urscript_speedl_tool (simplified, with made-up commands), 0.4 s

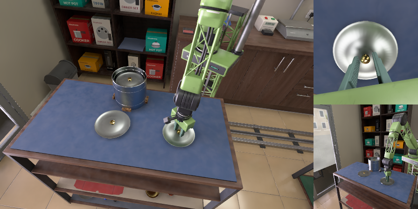R 154 695 472, 0 100 0, -56 0 83, 35. Base. Camera 1610, 4 72 69, 100 -6 0

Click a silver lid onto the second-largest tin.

speedl(in_tool([0.000, 0.001, 0.004, 0.00, 0.00, 0.00]), a=5)
rq_move(201)
set_base([0.000, 0.000, 0.000])
